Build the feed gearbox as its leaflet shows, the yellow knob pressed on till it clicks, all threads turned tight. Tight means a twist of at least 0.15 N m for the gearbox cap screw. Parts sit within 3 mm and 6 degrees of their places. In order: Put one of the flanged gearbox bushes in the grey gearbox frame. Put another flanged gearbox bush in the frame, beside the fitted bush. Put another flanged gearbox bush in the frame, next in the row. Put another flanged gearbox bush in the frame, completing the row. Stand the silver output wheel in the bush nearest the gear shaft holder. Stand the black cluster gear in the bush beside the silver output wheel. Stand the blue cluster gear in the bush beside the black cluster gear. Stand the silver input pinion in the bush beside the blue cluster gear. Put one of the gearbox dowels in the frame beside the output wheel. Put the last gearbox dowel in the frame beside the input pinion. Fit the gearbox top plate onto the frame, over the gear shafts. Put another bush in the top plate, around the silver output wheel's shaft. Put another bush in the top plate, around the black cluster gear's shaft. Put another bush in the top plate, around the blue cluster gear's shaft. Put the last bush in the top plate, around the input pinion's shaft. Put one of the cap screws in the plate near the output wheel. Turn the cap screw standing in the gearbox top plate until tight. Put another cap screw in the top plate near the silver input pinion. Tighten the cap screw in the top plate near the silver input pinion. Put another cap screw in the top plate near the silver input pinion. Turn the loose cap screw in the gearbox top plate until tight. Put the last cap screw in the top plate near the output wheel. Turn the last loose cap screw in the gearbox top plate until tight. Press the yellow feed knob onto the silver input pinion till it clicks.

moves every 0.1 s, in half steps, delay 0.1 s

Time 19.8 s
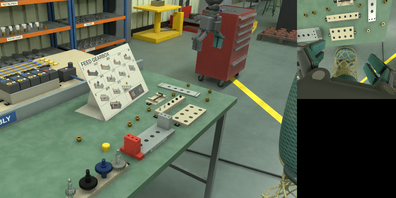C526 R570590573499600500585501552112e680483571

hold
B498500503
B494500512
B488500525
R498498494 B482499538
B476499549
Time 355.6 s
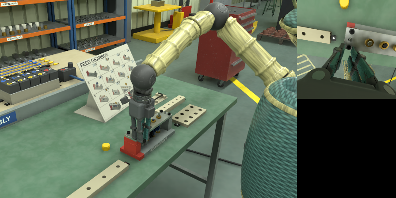C526 R499648482499600500561501580020e573555570

R503500519500390497500e489558549
R501500517500392497480e488556542
R499500508500450500500e495526519
R501502492500536500500
R500502484500590500500e508452462
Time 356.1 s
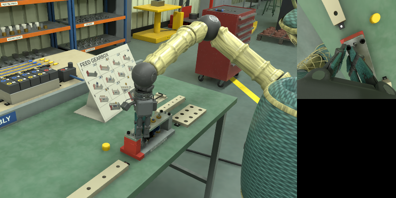C526 R500648486500600500478500598012e570568581

R497502481500606500500e510448455
R495502481500610500500e509446448
R490502482500612500500e509446443
R487502485500612500500e511444439
R484502487501614502500e513446434
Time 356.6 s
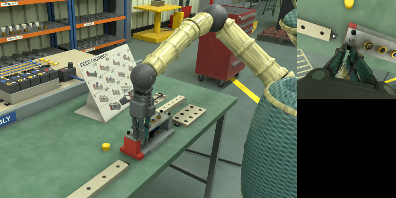C526 R499648482500600500566500575012e573554569

R482502491501610502500e513450434
R486502496501586502500e513462447
R493502498500544503510e508480472
R504502499498472501507
R515502503500410500500e487538553
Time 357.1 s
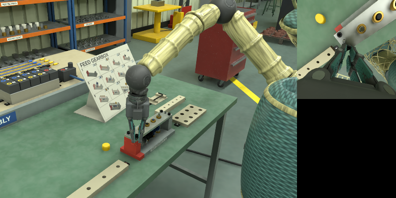C526 R495648480500600500600500502014e576543555

R518500509500386500500e485554570
R516498513500382500500e487556568
R513498513500384500500e487558563
R510500515500388500500e487558556
R506502516502390499500e487558550
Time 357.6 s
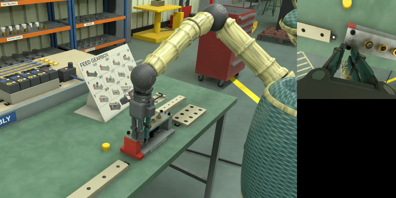C526 R499648482499600500554500584019e573556571

R501500517502394499500e488556544
R500500513500414500500e491544533
R499500508499442498481e495528519
R502500499502502499500e499498496
R500500487500568500500e505466475
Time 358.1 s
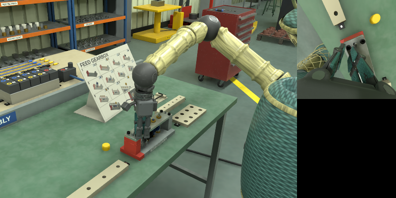C526 R500649486499600500472500596015e570569582

R500500482500600500500e510448463
R496500480500608500500e510444453
R493500482500610500500e510444447
R489500483501610502500e512444443
R486500486501612502500e514444439
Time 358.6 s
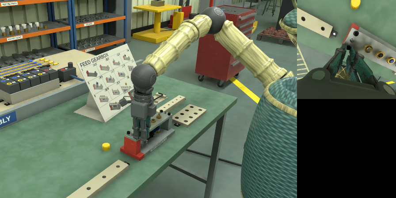C526 R499649482500600500562500579012e573554568

R483502489501614502500e514444436
R484502493500606503500e514450439
R486502496500578503500e513464453
R496500498501530502510
R507500499500458500508e495518525
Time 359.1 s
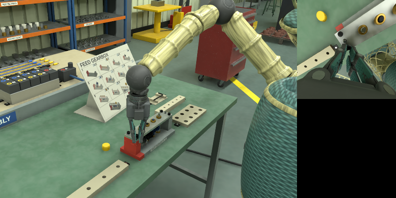C526 R495649480500600500600500505012e576544556

R515500503500402500500e486544561
R517500511498384501500e487554571
R516500513500382500500e488556567
R513500513502384499500e486560561
R510500515500388497500e487558556
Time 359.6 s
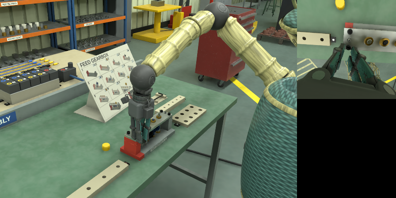C526 R499649482499600500559500581020e572558572

R505500519499392498500e490556550
R503500519500398500500e491554542
R499500514500418500500e492542530
R498500507502452499480e493524514
R501500494502516499500
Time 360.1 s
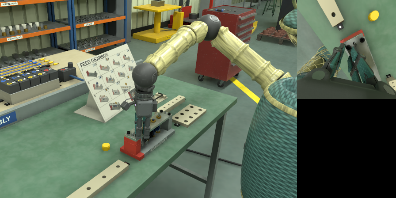C526 R500649486499600500479500598020e570569581

R502502483500576500500e507462471
R499500480501604502500e509448461
R495500481500608500500e511444454
R493500482498608501500e512444449
R489500483501610502500e512446446
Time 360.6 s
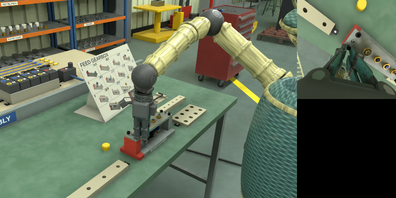C526 R500649483500600500538500592012e572560574

R486500486501614502500e512446440
R483500489500616503500e516444435
R484500493500600503500e515452440
R489500496500572503500e512466456
R493500498500542503500e508480475
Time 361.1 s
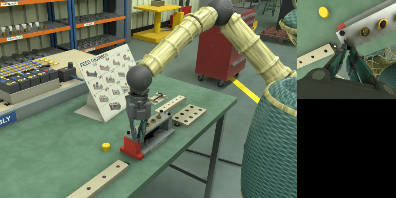C526 R496649480500600500599500515012e575546558

R497500497500518500500
R499500498500504500500
hold
hold
R504500499500478500510
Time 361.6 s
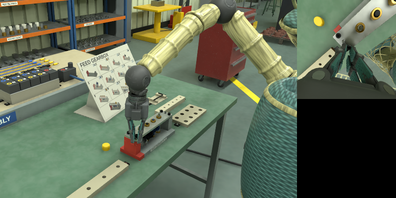C526 R495649480500600501600500495012e576543554

R509500498500454500508
R514500501498422501500e490536550
R516498507500396500500e487552568
R516500513499386498500e484558568
R513500513499388498500e486556561
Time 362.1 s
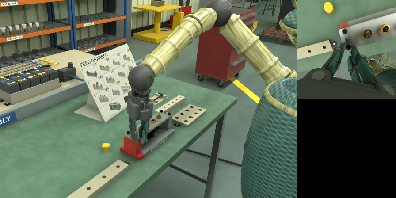C526 R498649480499600501588500547020e574550564

R510500512500390500500e487556556
R507500515500392500500e487556550
R503500519502394499500e489556546
R500500518502394499500e489556540
R501500510500442500480
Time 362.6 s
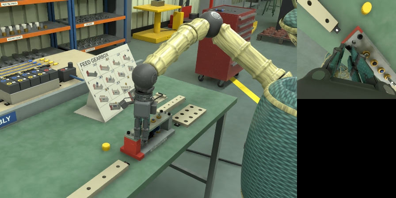C526 R500649485499600500494500600020e570568581

R501500494500526500500e503484487
R500500482500586500500e506454464
R497500481500606500500e508444454
R495500481500610500500e510444450
R490500482500610500500e511446444
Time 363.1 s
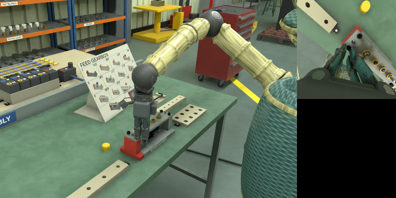C526 R500649483499600500528500596012e571562576

R487500485500612500500e511446441
R484500487501614502500e513446437
R484500490501610502500e514448436
R485500494501586502500e512460449
R492500496500550503510
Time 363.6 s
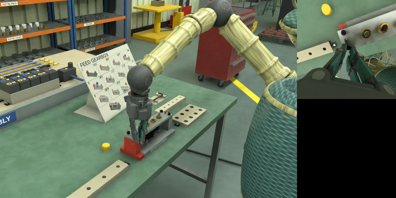C526 R496649480500600500597500523012e575547560

R504500499500480503508e500506513
R514500501500414500500
R516500510500386500500e486552567
R516500513500384500500e485560570
R514500514500386500500e487560563
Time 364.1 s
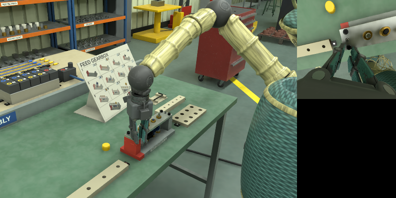C526 R498649480499600500586500552020e574551565

R510500515502386499500e488558554
R506500516502390499500e487558550
R504500517500394497500e488556544
R500500516499412498500e491544533
R498500510500438500480e494530521
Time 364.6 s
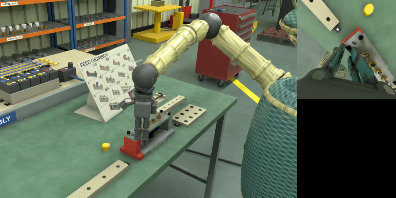C526 R500649485499600500498500600020e570567580

R500500497500496500500e499502498
R503500487500560500500e506468476
R500500482500598500500e509450461
R497500481500608500500e508446454
R495500481500608500500e510444450
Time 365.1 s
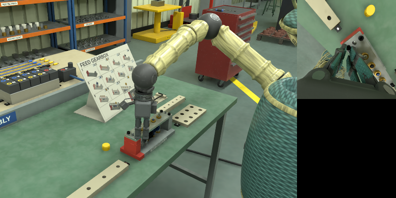C526 R500649484500600500513500599012e571564578

R490500482500610500500e510444447
R487500485501612502500e511446441
R484500487501614502500e513446437
R484500490501606502500e514450439
R488500495500582500500e511462451
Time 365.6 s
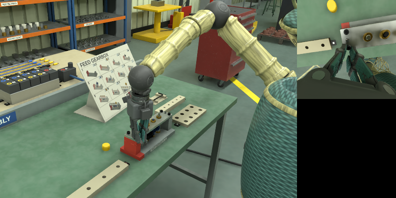C526 R497649480500600500596500528012e574547560

R495500497498536501510e508482478
R507500499498464501507e497514521
R514500504500408500500e488542554
R516500510500386500500e484554565
R516500513500382500500e487558566
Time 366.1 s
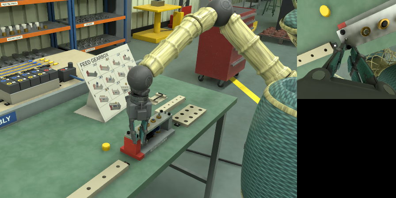C526 R497649480500600500589500545019e573552566

R514498514500384500500e488558560
R510500515502388499500e487558553
R504500517502392499500e487556547
R501502517502396499500e489554540
R500500516500416500500e494542531
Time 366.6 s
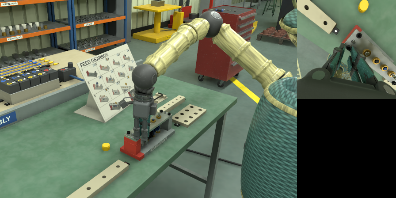C526 R500649485499600500504500600019e570568580

R499500508500446500481e496526517
R501500494500510500500
R501500486500572500500e504464473
R500500482500602500500e508452462
R496500480500608500500e508446454
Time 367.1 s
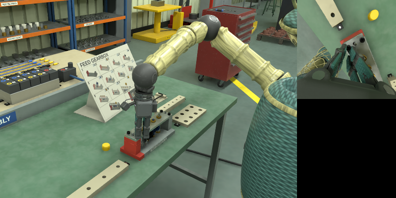C526 R500649484499600500506500600012e571564578

R493500482500610500500e509444448
R489500483500610500500e511444444
R486502486501612502500e512446440
R483502489501614502500e513446437
R484502493501604502500e514452442
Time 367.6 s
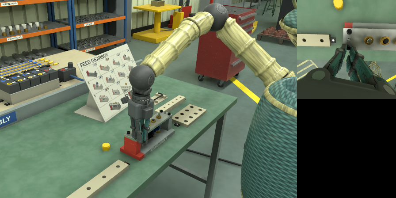C526 R498649481500600500584500554012e573553566

R488502495500576503500e510464455
R493502498500544503500
R496500498498518501500
R499500498500504500500
hold
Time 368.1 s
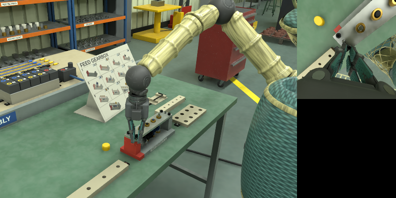C526 R495649480500600500600500495012e575544556

hold
R503500497500480500510
R509500498500456500508e495522528
R513500503500422500500e490540550
R516500507499396498500e487550563
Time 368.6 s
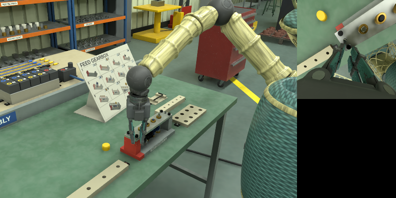C526 R496649480499600501598500518020e575546558

R516500510499386498500e486554564
R515500511500388500500e488556560
R510500515500390500500e488556554
R507500518502392499500e489556549
R504500517502394499500e489556543
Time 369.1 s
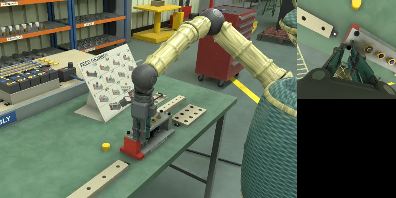C526 R500649483499600500533500594020e571561574

R501500517502394499500e489556540
R499500508500442500480e494530521
R501502494499526498500
R502500483500586500500e507454465
R497498481501606502500e508446457
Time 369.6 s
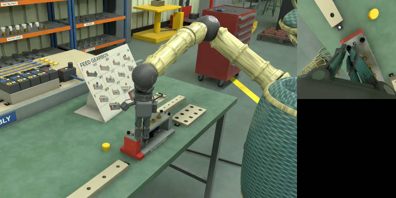C526 R500649485500600500498500600012e570569581

R495498481500608500500e509444451
R490498482500610500500e510444447
R487498485501612502500e512444443
R484500487501614502500e514444439
R482500491501612502500e516444437
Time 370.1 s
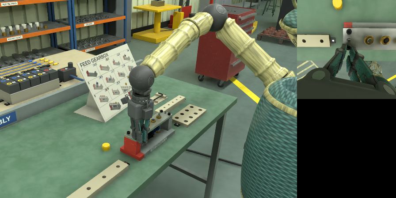C526 R497649480500600500591500542012e573552565

R485500494501588502500e513456447
R492500496501550502510e509474467
R504500499501480502508e498508510
R514500501501416502500
R518500509500388500500e486552561
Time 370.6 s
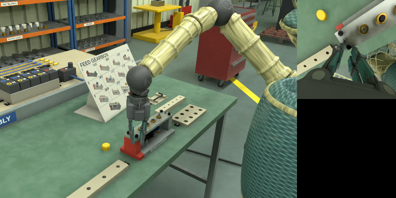C526 R497649480499600500595501531020e574549562

R516500513502386499500e484560565
R512500514502388499500e486560558
R510500515499388498500e490556553
R508500516499390498500e490556550
R503500519502392499500e489554543
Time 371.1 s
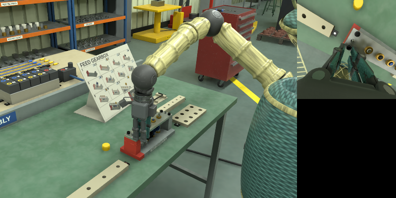C526 R500649483499600500529500596020e571562575

R500500516502410499500e490546532
R499500508500434500480e494534521
R500500500500490500500
R501500492500556500500e503472479
R500500482501596502500e507452465
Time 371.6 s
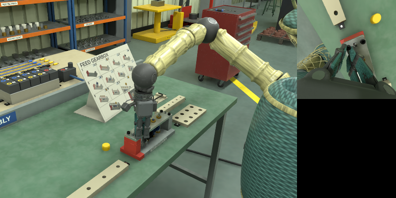C526 R500649485500600500490500600012e570569581

R497500481500608500500e508446457
R495500481500610500500e509444451
R490500482500610500500e510444447
R487500485501612502500e511444441
R484500487501614502500e512444440
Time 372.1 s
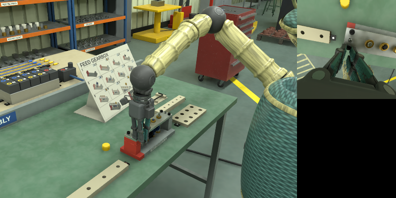C526 R498649481500600500581500559012e572554568

R482500491501608502500e514448439
R486500496500584500500e511460451
R493500498501544502510e508478475
R504500499500472503507
R514500501498410501500e490540550
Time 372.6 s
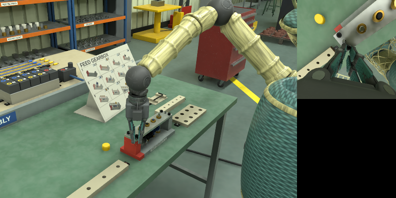C526 R495649480500600501600500505017e574546558

R518500509500388500500e486556564
R516500513500386500500e487558563
R513500513502388499500e488556557
R510500515502388499500e487558553
R506500516499390498500e489558549
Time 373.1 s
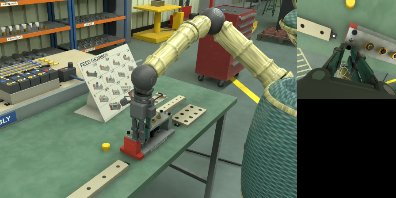C526 R500649483499600501537500593019e571562576

R503500519499394498500e491554542
R500500516502412499500e492544530
R499500508502438499481e494530518
R500500497500496500500
R501500489500562500500e506468479
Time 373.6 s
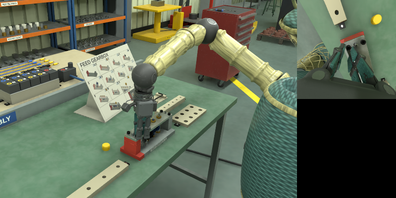C526 R500649486500600500473500596015e569572583

R500498482501598502500e507452465
R497498481500606500500e508446457
R495498481500608500500e510444453
R490500482500612500500e510444447
R487500485501614502500e512444443
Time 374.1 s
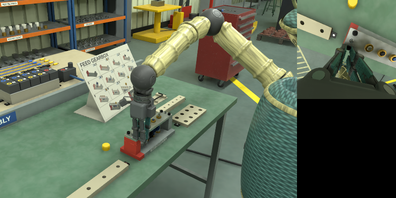C526 R499649482500600500560500580012e571561574

R484500487501614502500e512444440
R482500491501608502500e512448440
R488500495501582502500e511460451
R492500496501550502500e509474467
R496500498500524500500
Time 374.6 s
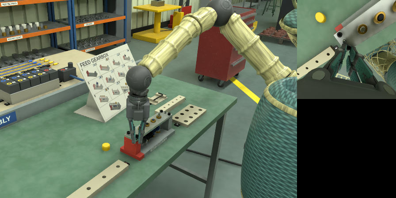C526 R495649480500600500600500502012e574547560

hold
hold
R503500497500480500510
R509500498500454500508e492520525
R513500503500422500500e489538546
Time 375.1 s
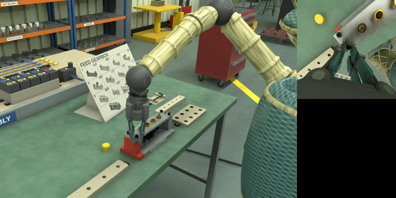C526 R496649480499600500600501505022e575546558

R516500507500396500500e486550558
R516500510499388498500e486556561
R513500513502388499500e488558557
R510500515502390499500e488558551
R508500516500392500500e490554547
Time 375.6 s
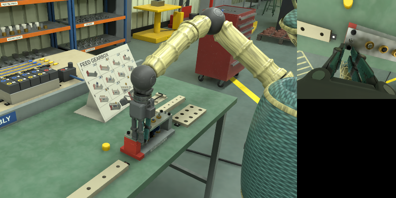C526 R499649482499600501552500585020e571559572

R504500517500392500500e489554543
R500500518502392499500e490554537
R499500508502442499480
R501500494500528500500e501486489
R502500483500586500500e507456468
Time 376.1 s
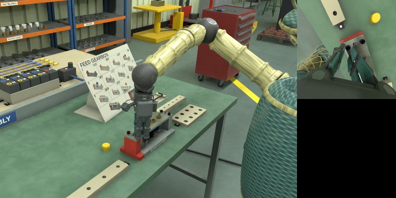C526 R500649485499600500489500599012e569570581

R497500481500606500500e509446458
R495500481500610500500e510444453
R490500482500610500500e510444450
R487500485500612500500e510446447
R484500487501614502500e512446443
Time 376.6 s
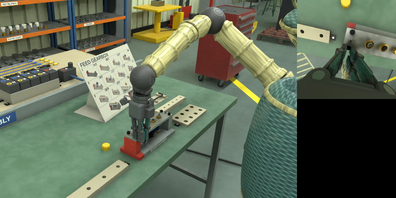C526 R499649481500600500573500569012e571558572

R484500490501610502500e515446440
R486500493500586503500e513458453
R492500496500550503510e508476472
R504500499500480500508e499508511
R514500501500416500500e490538547
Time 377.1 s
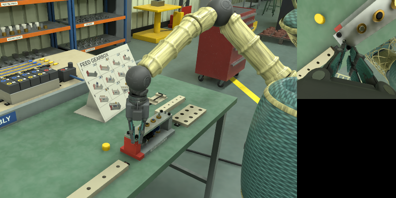C526 R496649480500600501599500511020e574548560

R515500508500390500500e487552563
R517500511500386500500e489554561
R513500513500386500500e489556559
R510500515499388498500e490558553
R507500518499390498500e490556547
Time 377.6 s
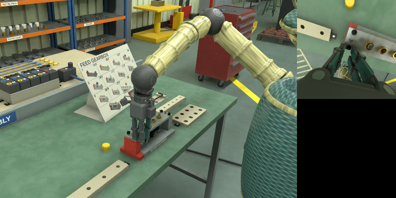C526 R500649483499600500539500592020e570563576

R504500517502392499500e489554540
R500500516502410499500e492544530
R498500510500434500480e494534521
R500500500500488500500e498506501
R501500489500556500500e503472479
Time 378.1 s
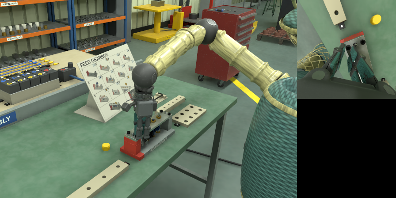C526 R500649486499600500475500597012e569572583

R502500483500596500500e507452465
R497500481500608500500e508446457
R495500481500608500500e507446452
R490500482500610500500e509446448
R487500485500612500500e511444444
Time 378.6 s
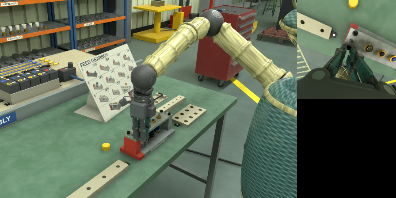C526 R499649482500600500558500581012e571562575

R484502487501614502500e512444443
R484502490501610502500e511448441
R488502495501584502500e511462454
R493500498500542503510
R504500499498474501508
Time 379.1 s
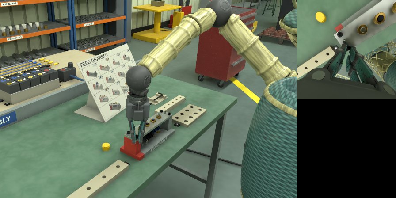C526 R495649480500600501600500503013e574548560

R500500500500496500500e498502501
hold
hold
hold
hold
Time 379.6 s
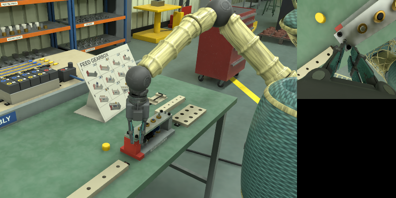C526 R495649480500600501600500504020e574548560

hold
R500500500500492500500
R507500502497458500500e495520528
R514500504499424498500e490538547
R515500508500408500500e488546551
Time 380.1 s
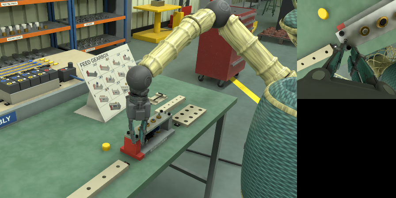C526 R496649480500600500597500526020e573550562

R514500507500410500480e492544546
R508500504500444500500e495528528
R501500502500480500500
hold
R500500500500502500500
